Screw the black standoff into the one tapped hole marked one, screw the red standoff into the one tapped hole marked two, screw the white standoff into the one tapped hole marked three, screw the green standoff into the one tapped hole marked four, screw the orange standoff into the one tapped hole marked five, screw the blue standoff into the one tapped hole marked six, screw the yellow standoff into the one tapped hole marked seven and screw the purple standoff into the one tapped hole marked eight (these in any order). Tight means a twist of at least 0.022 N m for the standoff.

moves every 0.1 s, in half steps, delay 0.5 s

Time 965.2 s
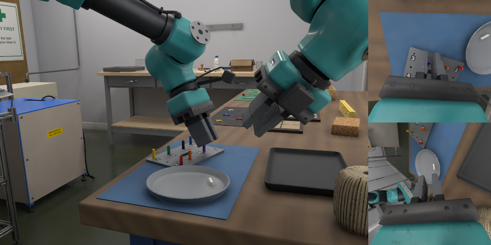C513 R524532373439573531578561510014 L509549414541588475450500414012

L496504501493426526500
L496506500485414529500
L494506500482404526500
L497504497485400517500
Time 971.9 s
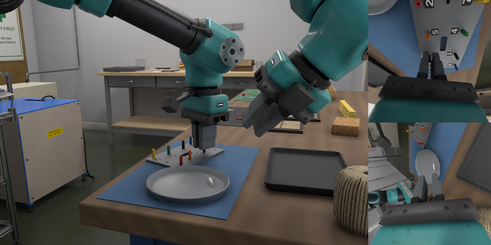C513 R524532373439573531578561510014 L507552416500600500437500577013

L500500500500394500500
L500500500500396500500
L500500500500396500500
L500500500500394500500
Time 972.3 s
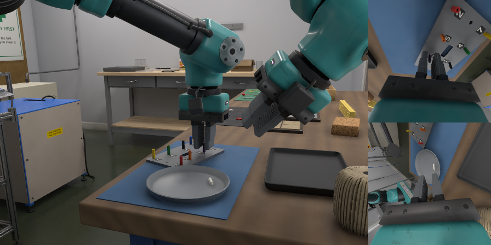C513 R524532373439573531578561510014 L507552415500600500404500528012

L500500500500394500500
L500500500500396500500
L500500500500394500500
L500500500500396500500
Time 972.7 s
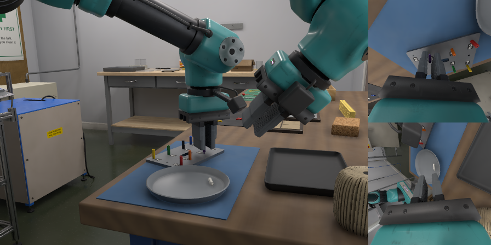C513 R524532373439573531578561510014 L507552416500600500413500451012

L500500500500396500500
L500500500500394500500
L500500500500394500500
L500500500501394502500
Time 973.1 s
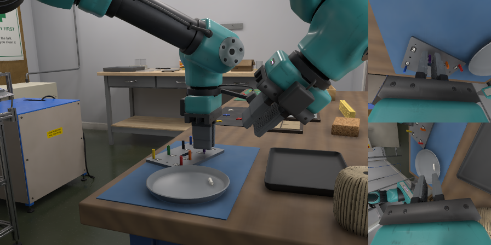C513 R524532373439573531578561510014 L507552415500600500475500403012

L500500500501394502500
L500500500502394499500
L500500500502396499500
L500500500500396500500
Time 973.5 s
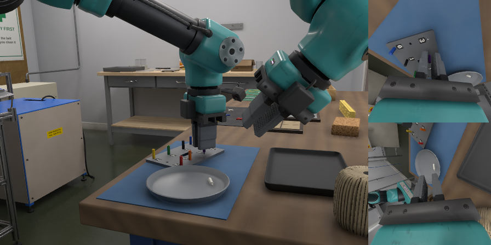C513 R524532373439573531578561510014 L507552415500600500551500414012

L500500500500394500500
L500500500502396499500
L500500500502394499500
L500500500500396500500
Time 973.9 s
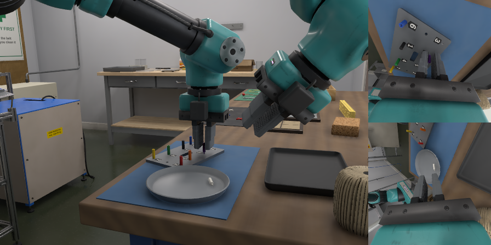C513 R524532373439573531578561510014 L507552416499600500595501468012

L500500500500396500500
L500500500502394499500
L500500500502404499500
L500500500500430500500
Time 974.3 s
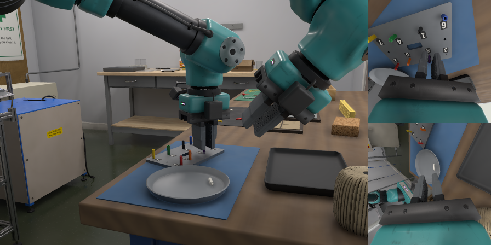C513 R524532373439573531578561510014 L507552416499600500589500545012

L500500500500464500496
L500500500500506500500
L500500500500548500500
L500500500500582500497
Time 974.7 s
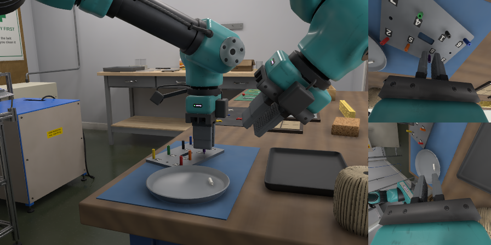C513 R524532373439573531578561510014 L507552416499600500530500595012

L500500500500598500500
L500500500498604501500
L500500500498606501500
L500500500500604500500
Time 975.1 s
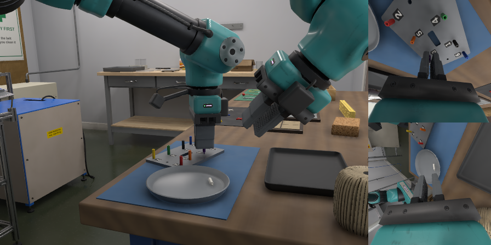C513 R524532373439573531578561510014 L507552416500600500493500600007

L500500500500606500500
L500500500498606501500
L500500500498606501500
L500500500500606500500
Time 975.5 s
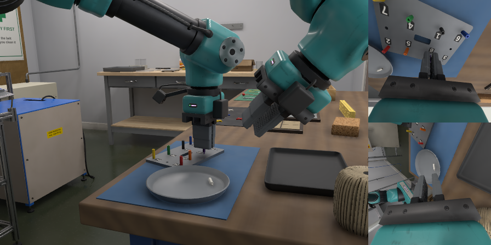C513 R524532373439573531578561510014 L507552415500600500558500581004

L500500500500604500500
L500500500498604501500
L500500500498604501500
L500500500500604500500
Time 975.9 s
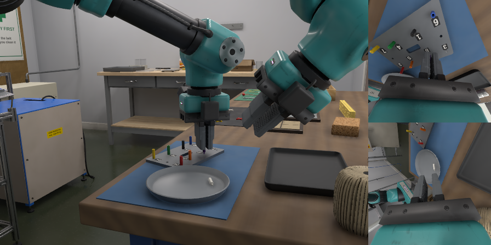C513 R524532373439573531578561510014 L507552415500600500599500515004

L500500500500606500500
L500500500500604500500
L500500500500604500500
L500500500498604501500
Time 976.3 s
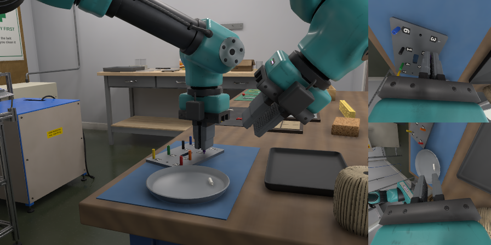C513 R524532373439573531578561510014 L507552415500600501585501448004

L500500500498606501500
L500500500500604500500
L500500500500604500500
L500500500500604500500
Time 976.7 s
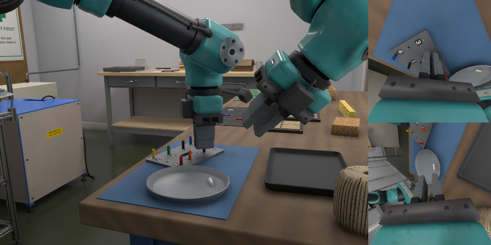C513 R524532373439573531578561510014 L507552415500600501512501401004

L500500500500606500500
L500500500500606500500
L500500500498606501500
L500500500498606501500
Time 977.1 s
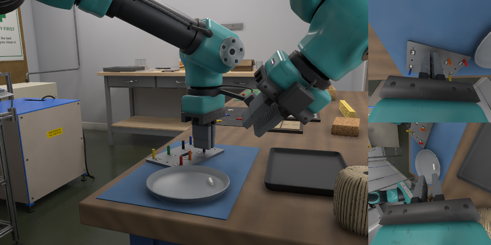C513 R524532373439573531578561510014 L507552415500600500446500416004

L500500500500604500500
L500500500500600500500
L500500500500578500500
L500500500500552500500
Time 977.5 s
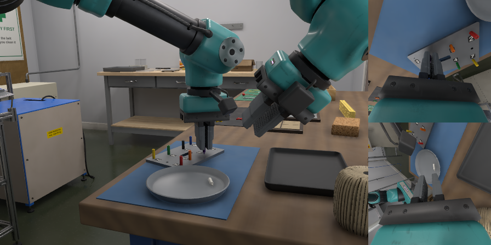C513 R524532373439573531578561510014 L507552415500600501401500490004

L500500500500526500500
hold
hold
L500500500500480500510
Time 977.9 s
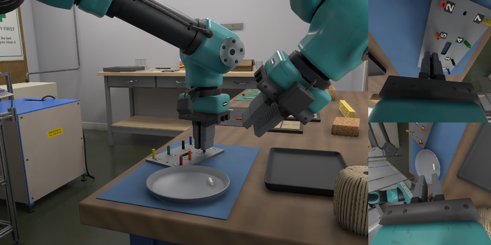C513 R524532373439573531578561510014 L507552415500600501417499556004

L500500500500456500508
L500500500500430500500
L500500500500408500500
L500500500500396500500
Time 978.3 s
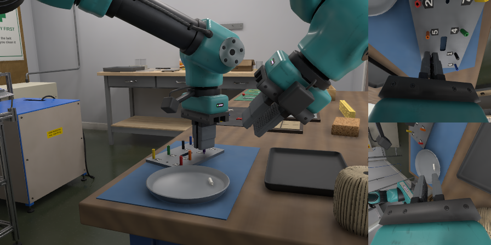C513 R524532373439573531578561510014 L507552415500600501440499580004

L500500500502396499500
L501500502502394499500
L500500500500394500500
L500500500500396500500
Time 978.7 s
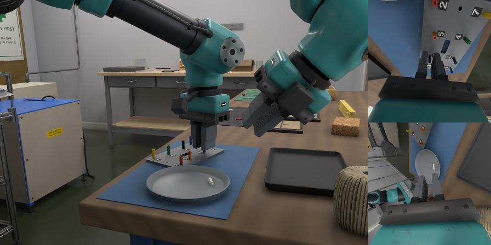C513 R524532373439573531578561510014 L507552415500600500418499558012

L500500500500394500500
L500500500500396500500
L500500500500396500500
L500500500500396500500
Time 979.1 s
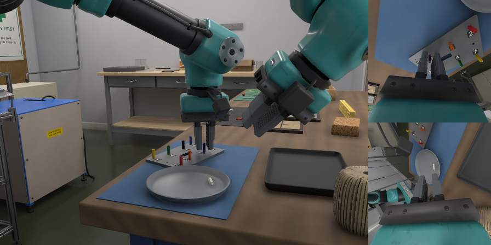C513 R524532373439573531578561510014 L507552415500600501400500492012

L500500500500396500500
L500500500501394502500
L500500500501396502500
L500500500502396499500
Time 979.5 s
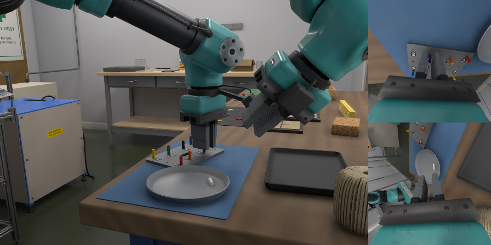C513 R524532373439573531578561510014 L507552416500600500444500417012

L500500500502394499500
L500500500500394500500
L500500500500394500500
L500500500500396500500
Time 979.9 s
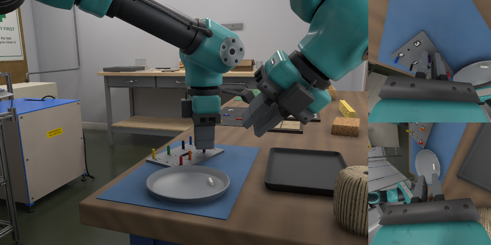C513 R524532373439573531578561510014 L507552416500600500510500401012

L500500500502396499500
L500500500502394499500
L500500500500396500500
L500500500500394500500
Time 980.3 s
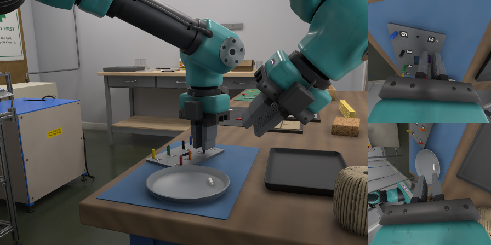C513 R524532373439573531578561510014 L507552416500600500578501438012

L500500500500396500500
L500500500502396499500
L500500500502394499500
L500500500500398500500
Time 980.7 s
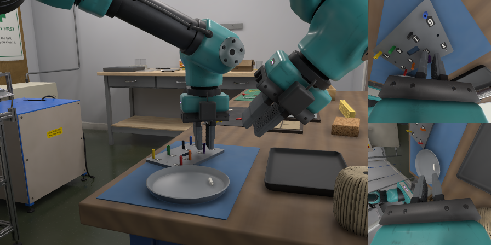C513 R524532373439573531578561510014 L507552416500600501597500522012

L500500500500414500500
L500500500500438500496
L500500500500478500500
L500500500500520500497
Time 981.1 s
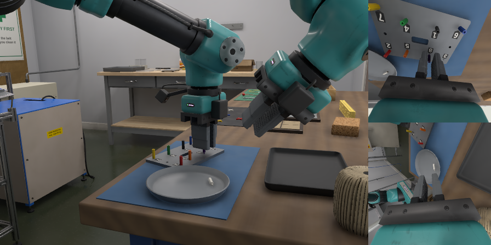C513 R524532373439573531578561510014 L507552416500600500551500586012

L500500500500560500500
L500500500500588500500
L500500500500602500500
L500500500500604500500
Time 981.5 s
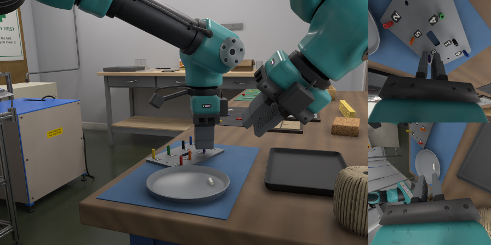C513 R524532373439573531578561510014 L507552416500600500495500600012

L500500500500606500500
L500500500498604501500
L500500500498604501500
L501500502500604500500
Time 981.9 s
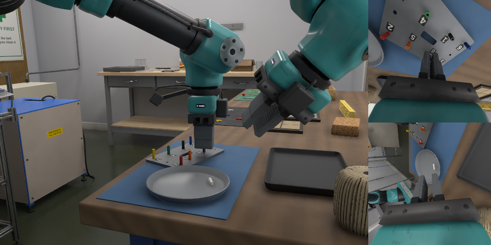C513 R524532373439573531578561510014 L507552415500600500528500596005

L501500502500606500500
L500500500500606500500
L500500500500604500500
L500500500500606500500
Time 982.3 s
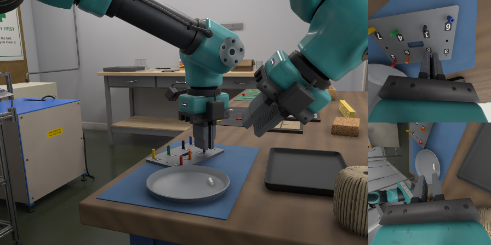C513 R524532373439573531578561510014 L507552415500600500588500547005

L500500500498604501500
L500500500498604501500
L500500500500606500500
L500500500500604500500
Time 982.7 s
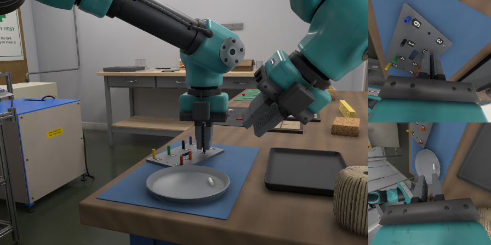C513 R524532373439573531578561510014 L507552416500600500595500470005

L500500500500604500500
L500500500500606500500
L500500500500604500500
L500500500500604500500
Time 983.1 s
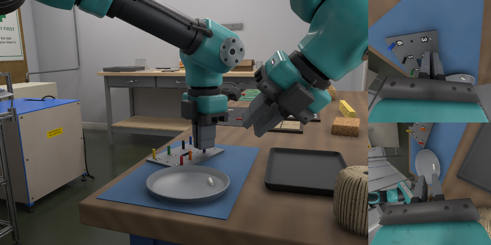C513 R524532373439573531578561510014 L507552416500600500554500416005

L500500500500606500500
L500500500498606501500
L500500500498604501500
L500500500500604500500
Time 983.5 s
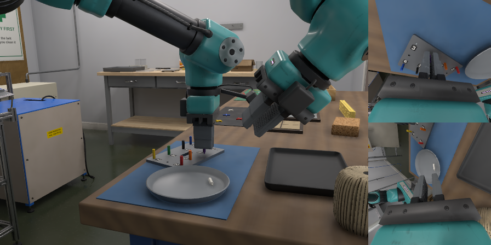C513 R524532373439573531578561510014 L507552416500600500467500406005

L500500500500606500500
L500500500500604500500
L500500500500602500500
L500500500500594500500
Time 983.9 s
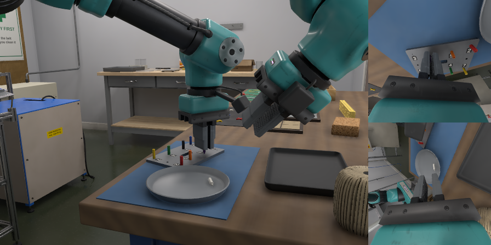C513 R524532373439573531578561510014 L507552416500600500409500458005

L500500500500570500500
L500500500500544500500
hold
L500500500498504501500
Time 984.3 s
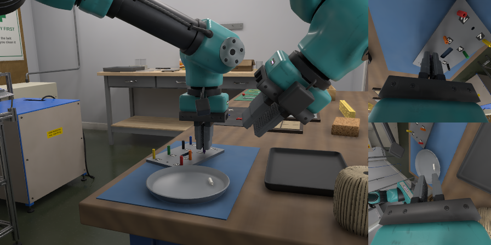C513 R524532373439573531578561510014 L507552416500600500406500535005

hold
L500500500500500500500
L500500500502490499510
L500500500500472500507
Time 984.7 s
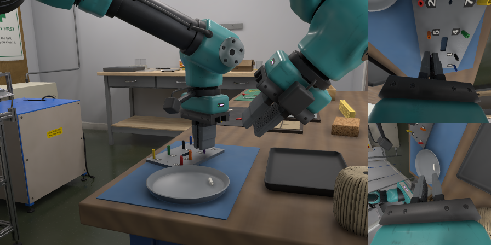C513 R524532373439573531578561510014 L507552416500600501438499579005

L500500500500448500500
L500500500500420500500
L500500500500402500500
L500500500500396500500
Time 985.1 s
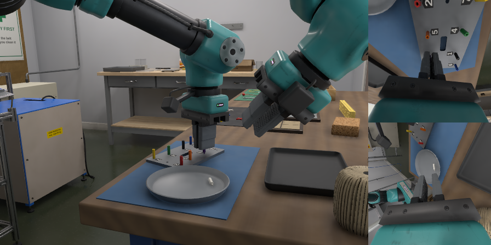C513 R524532373439573531578561510014 L507552416500600500440500580005

L500500500502396499500
L500500500502394499500
L500500500500396500500
L500500500500394500500
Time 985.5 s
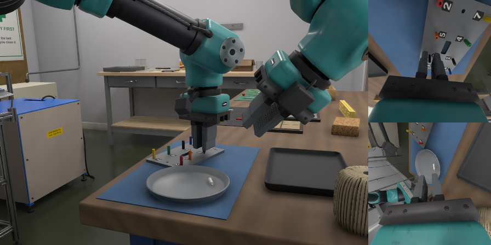C513 R524532373439573531578561510014 L507552416500600500414500551012

L500500500500396500500
L500500500500394500500
L500500500500394500500
L500500500500394500500
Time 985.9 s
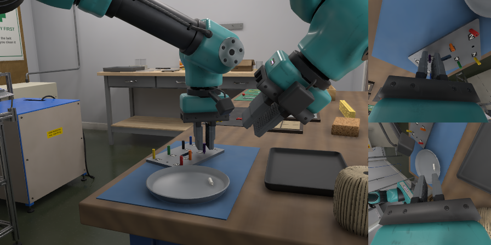C513 R524532373439573531578561510014 L507552416500600501403500475012

L500500500500394500500
L500500500500394500500
L500500500500396500500
L500500500500394500500
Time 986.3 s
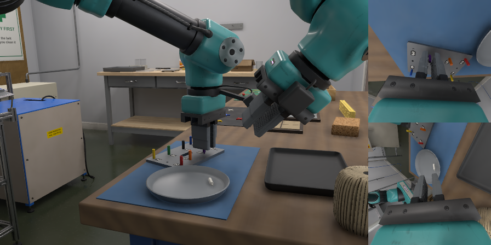C513 R524532373439573531578561510014 L507552416500600500450500413012

L500500500500396500500
L500500500500396500500
L500500500500394500500
L500500500500394500500
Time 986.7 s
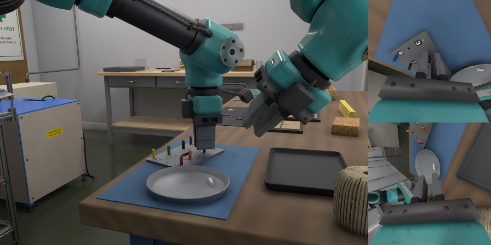C513 R524532373439573531578561510014 L507552416500600500518500402012

L500500500500394500500
L500500500502396499500
L500500500503394501500
L499500498500394500500
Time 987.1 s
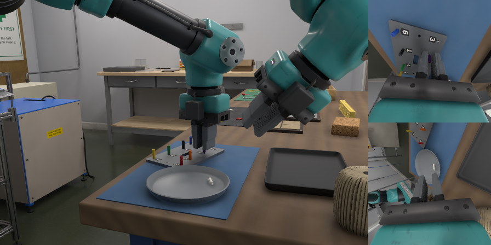C513 R524532373439573531578561510014 L507552416500600500588500452012

L500502500500394500500
L498500501500396500500
L500500500500396500500
L500500500502402499500
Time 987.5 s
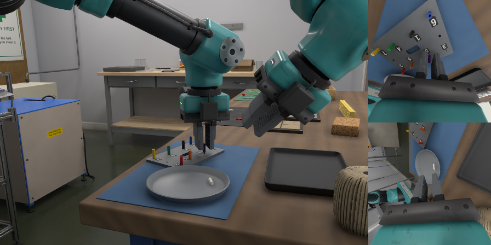C513 R524532373439573531578561510014 L507552416500600500595500530012

L500500500502422499500
L500498500500452500497
L500500500500494500497
L500500500500536500497
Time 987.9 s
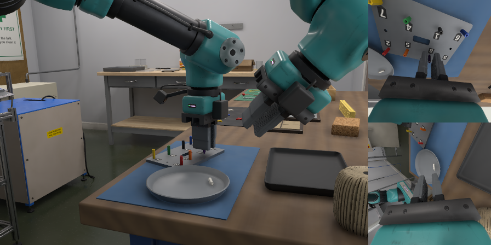C513 R524532373439573531578561510014 L507552416500600500553500585012

L500500500500572500500
L500500500500594500500
L500500500498602501500
L500500500498604501497
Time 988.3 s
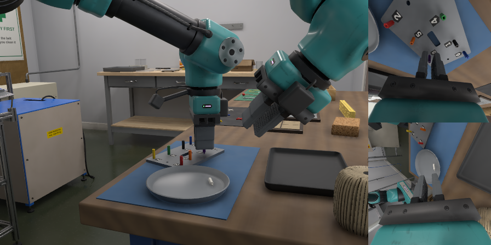C513 R524532373439573531578561510014 L507552416500600500489500599009

L500500500500604500500
L500500500500606500500
L500500500498604501504
L500500500498606501500
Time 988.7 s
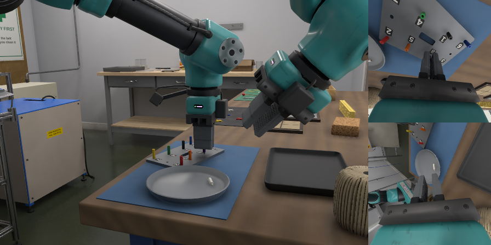C513 R524532373439573531578561510014 L507552416500600501535499594005

L500500500500606500500
L500500500500606500500
L500500500500604500500
L500500500500606500500
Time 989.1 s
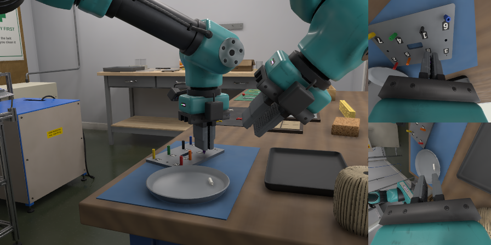C513 R524532373439573531578561510014 L507552416500600501592500540004

L500500500500604500500
L500500500498604501500
L498500501498606501500
L498500501500604500500
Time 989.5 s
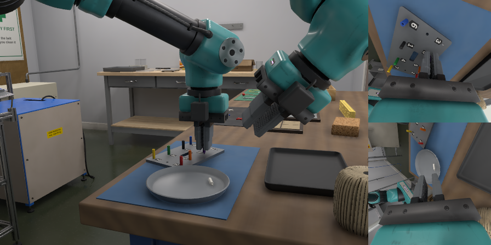C513 R524532373439573531578561510014 L507552416500600500593500462004

L500500500502604499500
L500500500501606502500
L500500500500606500500
L500500500500606500500
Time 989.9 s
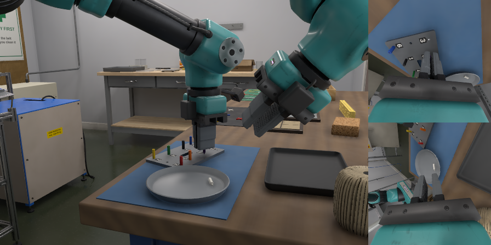C513 R524532373439573531578561510014 L507552415500600500547500412004

L500500500500604500500
L500500500500604500500
L500500500500604500500
L501500502500604500500
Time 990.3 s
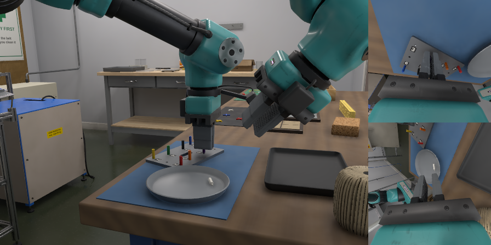C513 R524532373439573531578561510014 L507552415500600500470500405004

L501500502500604500500
L500500500500606500500
L500500500498604501500
L500500500498584501500
